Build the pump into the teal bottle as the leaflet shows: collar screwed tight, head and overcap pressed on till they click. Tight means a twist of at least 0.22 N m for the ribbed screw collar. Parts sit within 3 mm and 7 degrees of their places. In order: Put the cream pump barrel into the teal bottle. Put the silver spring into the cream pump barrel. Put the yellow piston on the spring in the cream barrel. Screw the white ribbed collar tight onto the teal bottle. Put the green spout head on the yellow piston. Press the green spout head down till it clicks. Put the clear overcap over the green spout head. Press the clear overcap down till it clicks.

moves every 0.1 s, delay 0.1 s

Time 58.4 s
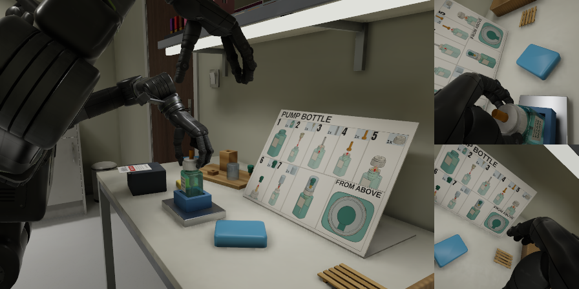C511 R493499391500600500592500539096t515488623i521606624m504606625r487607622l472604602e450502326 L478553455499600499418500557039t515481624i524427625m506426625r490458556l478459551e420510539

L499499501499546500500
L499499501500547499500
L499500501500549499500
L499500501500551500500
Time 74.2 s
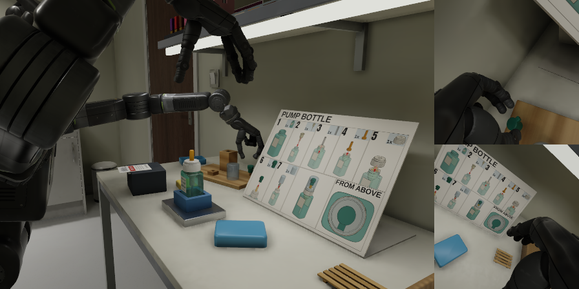C511 R493499391500600500592500539096t515488623i521606624m504606625r487607622l472604602e450501326 L525566527500600499401500489030t515476624i523430625m506430626r490460566l479461560e423522538

hold
hold
hold
hold
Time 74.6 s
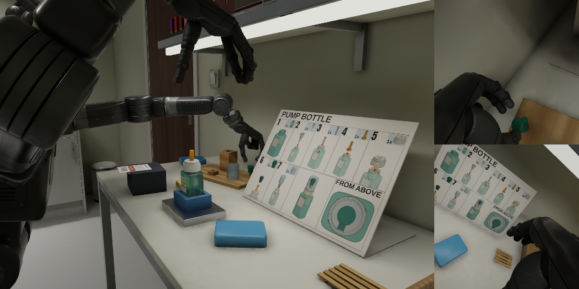C511 R492499391500600500592500539096t515488623i521606624m504606625r487607622l472604602e450502326 L527569530500600500401500486031t515476624i523430625m506430626r490460566l479461560e425523537

hold
hold
L499498500
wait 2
L499499501
L499500501
L496507502499499499500
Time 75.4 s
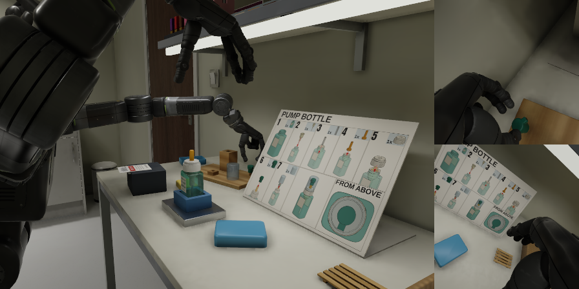C511 R493499391500600500592500539096t515488623i521606624m504606625r487607622l472604602e450502326 L527569530500600500401500486031t515476624i523430625m506430626r490460566l479461560e425523536

L494513503
L495515503
L498512501t500498500i500502500m500503500
L499508500t500495500i500504500m500506500
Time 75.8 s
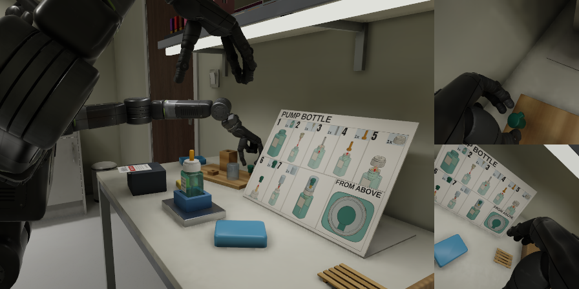C511 R493499391500600500592500539096t515488623i521606624m504606625r487607622l472604602e450502326 L526573531500600499401500485031t515476624i523430625m506430626r490460566l479461560e424525539

L499504500
Lt500496500i500504500m500506500
Lt500496500i500504500m500506500
L498499501i500504500m500506499
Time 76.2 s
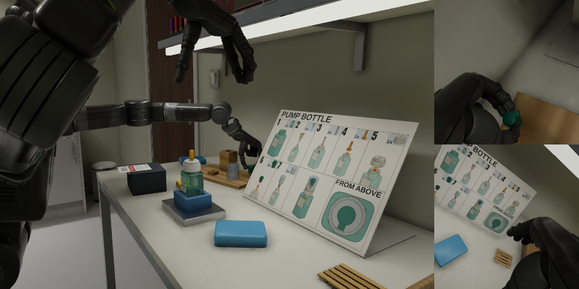C511 R493499391500600500592500539096t515488623i521606624m504606625r487607622l472604602e450502326 L526576530500600499401500485019t515471624i523435625m506437626r490460566l479461560e424527539

Lt500501500i500504500m500501499
L499497500i500504500
L498488499t500496499i500500499m500503499
L496476497500502500500t500490498i500501499m500505499r500500498l500500499
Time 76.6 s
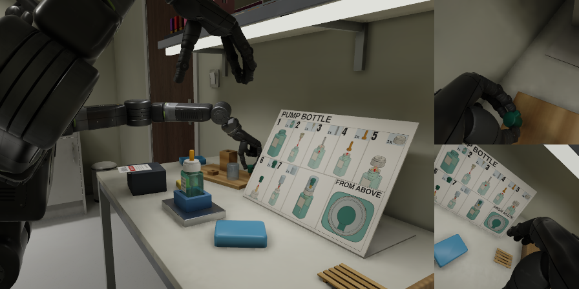C511 R493499391500600500592500539096t515488623i521606624m504606625r487607622l472604602e450502326 L526576530500600499401500485018t515472625i524439626m506439625r490460566l479461560e424527539

L490465489500507500500t501487497i499503499m500506498r500500497l500500497e494482505
L483462478500512500500r500500497l501500497e490480509
L476463467500518499500i499505499m499507497r500500497e488482512
L472465459500522499500t501489497r500500497l501499497
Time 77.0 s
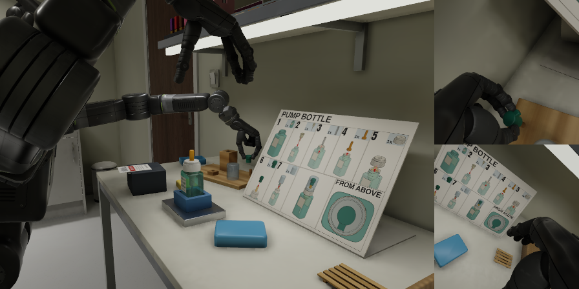C511 R493499391500600500592500539096t515488623i521606624m504606625r487607622l472604602e450502326 L523564525500600500400500494016t515469624i523438625m507439626r490460563l479461557e421520541

L468469454500525499500t501487496i499506498m499508497r500500497
L467473452499526500500t501486496r500500497l500500498
L467475452499527500500i499506498r500499497l500500498
L467475452499529500500l500500498
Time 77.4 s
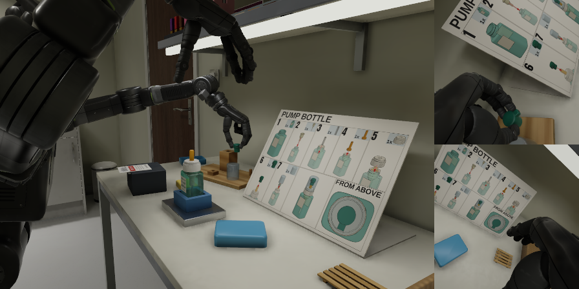C511 R492499391500600500592500539096t515488623i521606624m504606625r487607622l472604602e450502326 L510551507502600500404502528015t516469624i523438625m506440626r490460560l479460554e416516546

L467475451499530499500r500499498l500499498e500494498
L467476450499529500500
L467477450499528500500t500486496r499499499l500499499
L467481450499526500500
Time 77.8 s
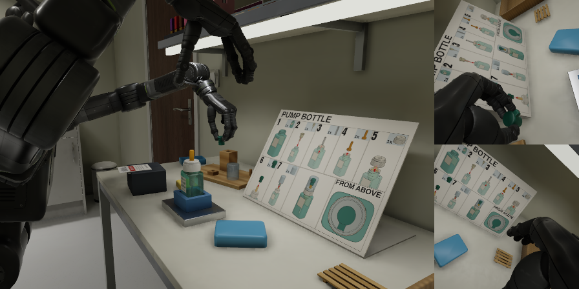C511 R493499391500600500592500539096t515488623i521606624m504606625r487607622l472604602e450502326 L497540486502600498424503565015t516469624i523438625m506440626r491459557l479460552e416513545

L467487449499524500500
L468493450499522500500m500508496r500499499l500499499e512497485
L473501457499517500500t500489497i500505499m500507497e511501487
L479505467499512500500t500490497i500504499m500506497r500499499e509504490
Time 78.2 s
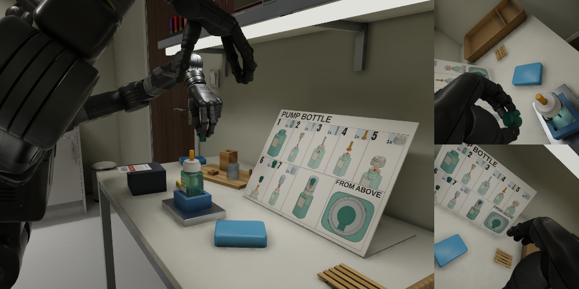C511 R493499391500600500592500539096t515488623i521606624m504606625r487607622l472604602e450502326 L484535465502600497451504587015t515469624i523438625m506440626r490458556l478459551e420513540

L488506481t500491498
L495501494499502500500
hold
hold
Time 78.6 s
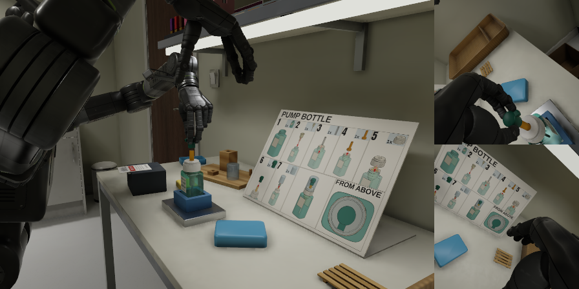C511 R493499391500600500592500539096t515488623i521606624m504606625r487607622l472604602e450502326 L478537455502600496462505592015t515470625i524439625m506440625r490457556l478458551e423514537

hold
hold
L499499500501500501500
L500500500502502503500
L500501499502503504500
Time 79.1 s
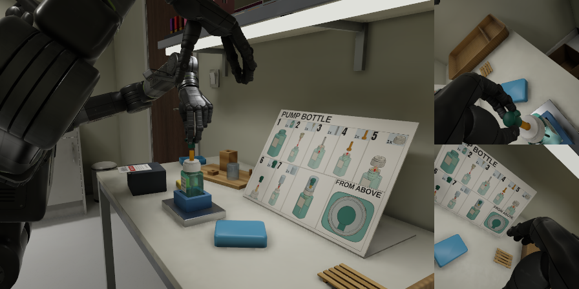C511 R493499391500600500592500539096t515488623i521606624m504606625r487607622l472604602e450502326 L478537455500600497462503592015t515470625i524439625m506440625r490457556l478458551e424513536

L500502499502502504500
L500503500502501502500
L499503501502501501500
L499504501
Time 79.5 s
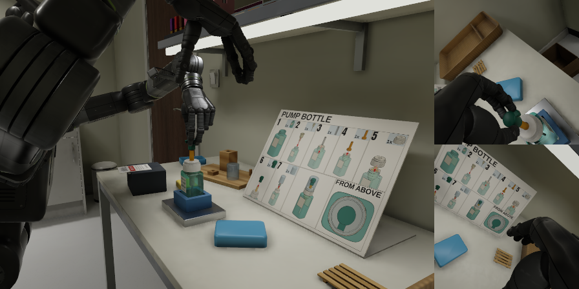C511 R493499391500600500592500539096t515488623i521606624m504606625r487607622l472604602e450502326 L479538455496600499464499593015t515470625i524439625m506440625r490457556l478458551e425513534

L499504501
L499504501
L499504501
L498503500
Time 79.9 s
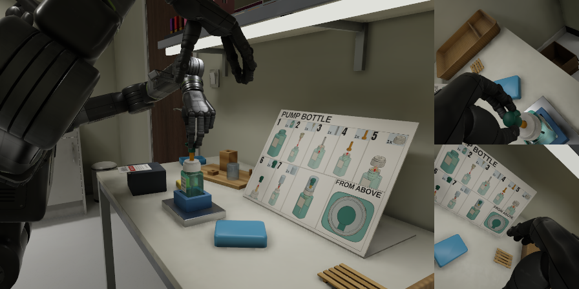C511 R493499391500600500592500539096t515488623i521606624m504606625r487607622l472604602e450502326 L479540455495600500465498594015t515470625i524439625m506440625r490457556l478458551e425515534

L498503500
hold
L499501501
Lt501489497
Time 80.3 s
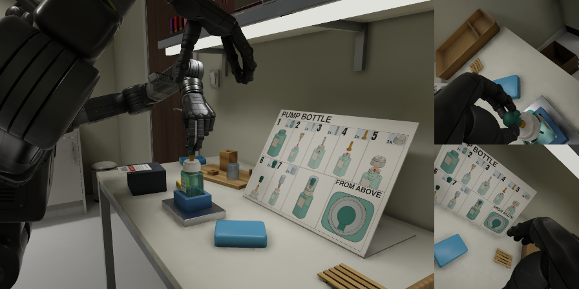C511 R493499391500600500592500539096t515488623i521606624m504606625r487607622l472604602e450502326 L479542455495600500465498594015t515470625i524439625m506440625r490457556l478458551e425515534

hold
Lt501488496i499505498m500507497
Lt500489497i499504499m500506498
Lt500495499i499502500m500503499
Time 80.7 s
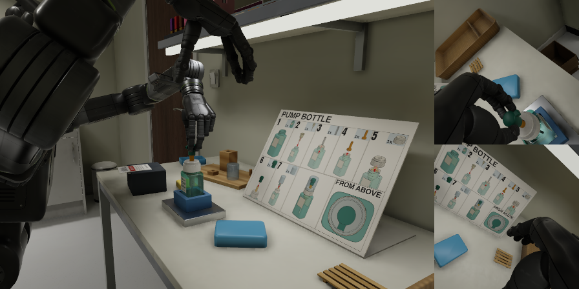C511 R493499391500600500592500539096t515488623i521606624m504606625r487607622l472604602e450502326 L479542455495600500465498594015t515469624i524439625m506440625r490457556l478458551e425515534

Lt500500501i500500501m499500500
Lt500501500i500499500m500499500
Lt500501500i500498500m500498500
Lt500502499i500498499m500498499
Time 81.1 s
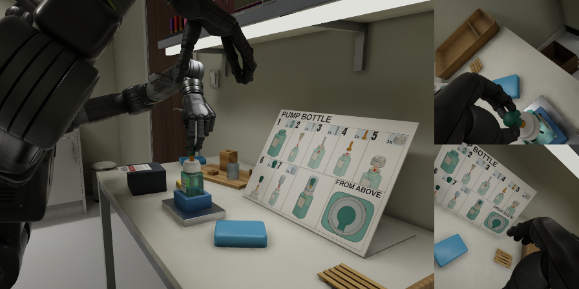C511 R493499391500600500592500539096t515488623i521606624m504606625r487607622l472604602e450502326 L479542455495600500465498594018t515471625i524437626m506439626r490457556l478458551e425515534

Lt500503500i500497500m500497500
Lt500505500i500495500m500493500r500501504l500501503
Lt500503500
Lr500502507l501502506
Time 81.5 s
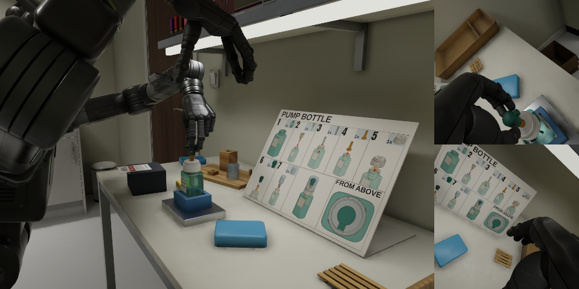C511 R493499391500600500592500539096t515488623i521606624m504606625r487607622l472604602e450502326 L479542455495600500465498594025t515474625i524434625m506435625r490458557l478459551e425515534

Ll500501503
L498494501499500498500r500500503
L498485501499500496500r500500502l500500502
L497484501500500495500t500495500i500505500m500505500r500500503l501501504
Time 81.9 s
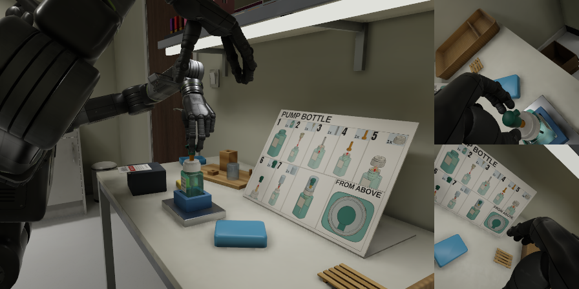C511 R493499391500600500592500539096t515488623i521606624m504606625r487607622l472604602e450502326 L479541455497600500465499594029t515476624i524431625m506431625r490459563l478460556e425515535

hold
Lt500495500i500505500m500505500
L500499501t500496500i500506500m500505500
Lt500496500i500505500m500505500
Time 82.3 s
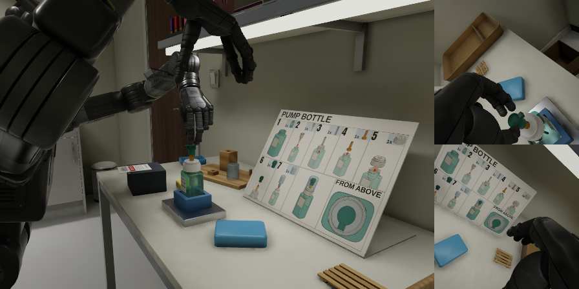C511 R492499391500600500592500539096t515488623i521606624m504606625r487607622l472604602e450502326 L478538455501600500465500594020t515471624i524436626m506436625r490459566l479461560e424514535

Lt500496500i500506500m500505500
Lt500496500i500506500m500505500
Lt500496500i500506500m500505500
Lt500495500i500506500m500505500
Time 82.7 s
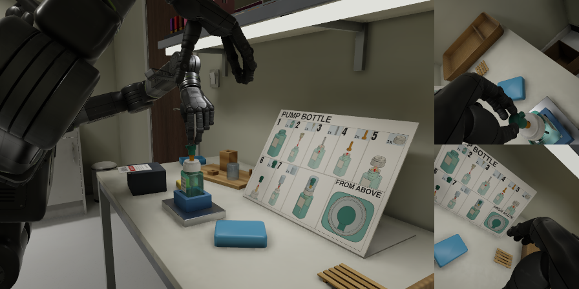C511 R493499391500600500592500539096t515488623i521606624m504606625r487607622l472604602e450502326 L479538455500600500465500594008t515466624i524443626m506442625r490459566l479461560e424514535

L498499501t500495500m500505500
Lt500495500m500504500
Lt500495500
Lt500495498i499503498m500503498r500500499l500500499
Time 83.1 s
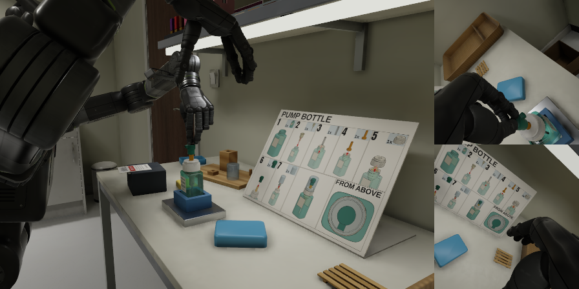C511 R493499391500600500592500539096t515488623i521606624m504606625r487607622l472604602e450502326 L479537455500600500465500594000t516461625i524449626m506448626r490459566l479461560e424513535

Lt501491497i498505498m500505498r500500497l500500498
Lt501490496i498506498m500505498l501500497
Lm500504498
Lt500497498i500499499m500498499l501500500
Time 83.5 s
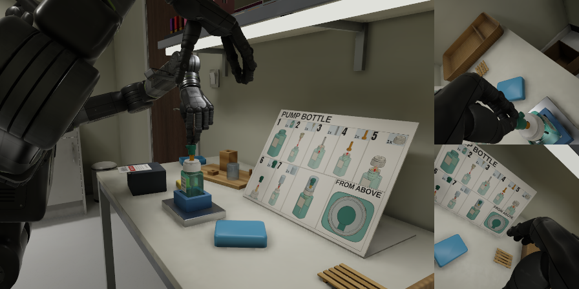C511 R493499391500600500592500539096t515488623i521606624m504606625r487607622l472604602e450502326 L478537455500600500465500594000t515458624i523450626m506450625r490459564l479461557e424514535

Lt500509500i501489500m500488500r500500502l500500501
Lt500517501i502483500m500484501l500500502
L498499500t500517501i500485500m500484501r500500502
Li499490500
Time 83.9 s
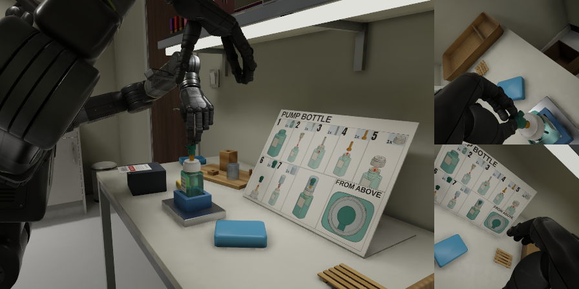C511 R493499391500600500592500539096t515488623i521606624m504606625r487607622l472604602e450502326 L479538455500600500465500594010t515465624i524440625m506440625r490460565l479461558e424514535

Ll500500501
Lt500502500i500498500
Lm500499500
hold
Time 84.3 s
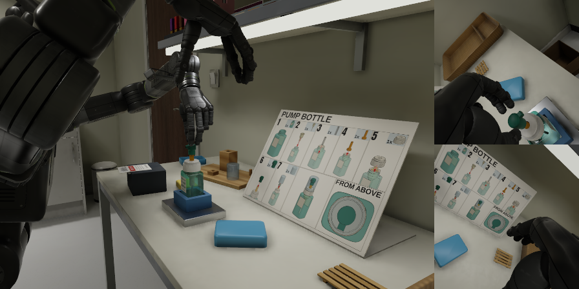C511 R493499391500600500592500539096t515488623i521606624m504606625r487607622l472604602e450502326 L478538455500600500465500594031t515476624i524430625m506430625r490460566l479461560e424514535

hold
L499499501500496500500
L499499501500493501500
L499503500
L498507500500498500500t500497500i500503500m500503500e499499501
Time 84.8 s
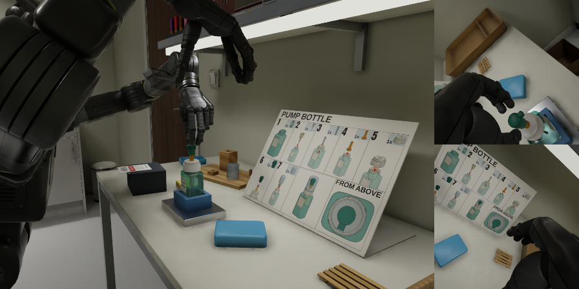C511 R493499391500600500592500539096t515488623i521606624m504606625r487607622l472604602e450502326 L478538455500600500459500591031t515476624i524430625m506430625r490460566l479461560e424513535

L498510501t500495500i500505500m500505500
L499508501i500505500m500505500
L499506501t500496500i500505500m500505500
Lt500496500i500505500m500505500
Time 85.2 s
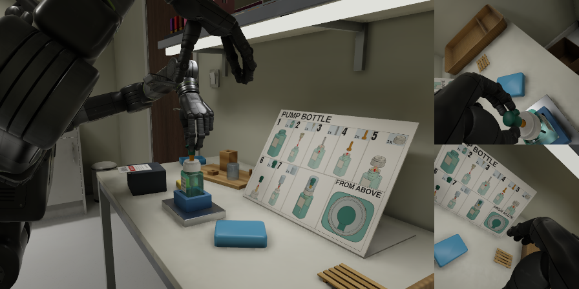C511 R493499391500600500592500539096t515488623i521606624m504606625r487607622l472604602e450502326 L478542455500600500458500591020t515471624i524436625m506436625r490460566l479461560e423514536

Li500505500m500505500
Lt500501500i500501500m500503500
L498499500500501500500t500496499i499502499m500501499l500500499
L499499500500505500500t500490497i499503498m500502498r500500498l500499498
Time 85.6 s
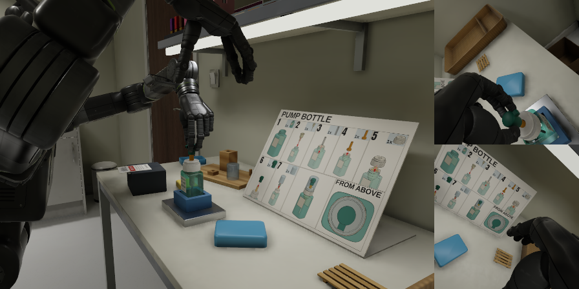C511 R493499391500600500592500539096t515488623i521606624m504606625r487607622l472604602e450501326 L478542455500600500459500591018t515471625i524438626m506439626r490460566l479461560e423514536

L499499501500509500500t501489497i499504499m500503498r500500497l501500497
L499499501500511500500r500500497l501499497
L499499501500510500500i499505499m500505499r500500497
L499499500500506500500i499506498m500505498r500500497l501500498
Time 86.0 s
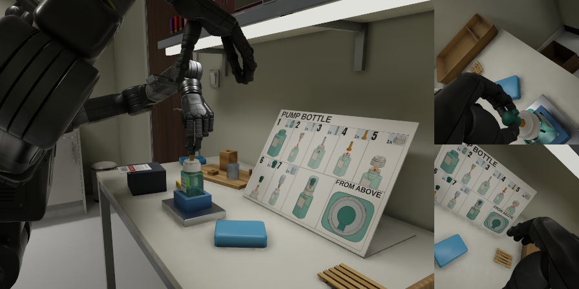C511 R493499391500600500592500539096t515488623i521606624m504606625r487607622l472604602e450502326 L479542455499600500471500596016t515469624i524438626m506438625r490460563l479460556e425516535

Lr500500497l500500498
Lt501490497r500500497l500500498
L498498501499500499500l500500498
Lr500499497l500499498
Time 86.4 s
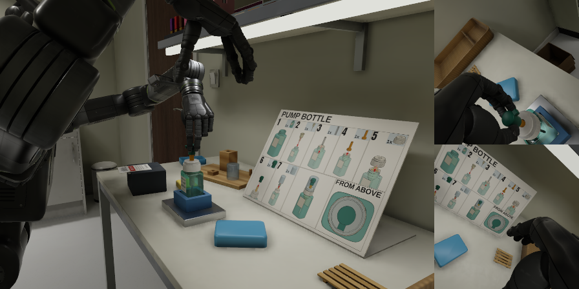C511 R493499391500600500592500539096t515488623i521606624m504606625r487607622l472604602e450501326 L478542455499600500474500597016t515469624i524439625m507439625r490460559l479460554e426517534

L499499501500500500500l500499498
hold
Lr499499499l500499499
Lt501492498i500504499m500504499
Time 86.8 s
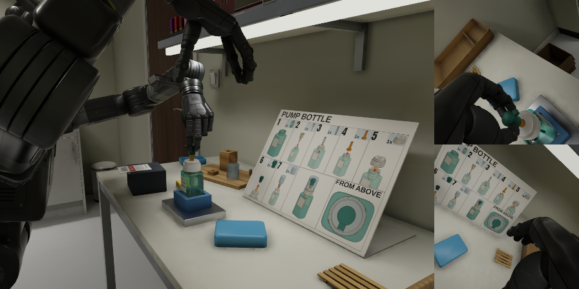C511 R493499391500600500592500539096t515488623i521606624m504606625r487607622l472604602e450501326 L478542455500600500474500597016t515469624i524439625m507439625r490459557l479459552e426517534

Lt500497500i500501500m500501500r500499500
Lt500501500i500499500m500499500r501501501l500501501
Lt500501500i499499500
Lt500502500i500498500m500498500
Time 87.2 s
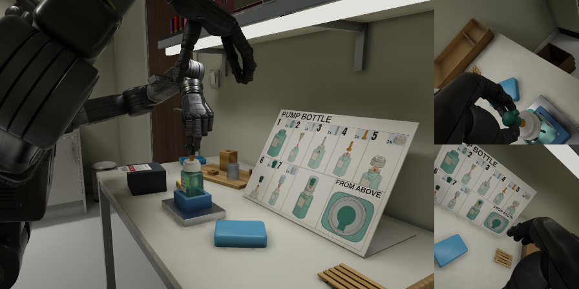C511 R493499391500600500592500539096t515488623i521606624m504606625r487607622l472604602e450501326 L478542455500600500474500597018t515471624i524437626m507437625r491459557l478459552e426517534

Lt500502500i500497500m500497500
Lt500504500i500496500m500496500
Lt500502500i500496500m500496500r500500501l501500501
Lt500502500i500497500m500497500r499501502l500500503
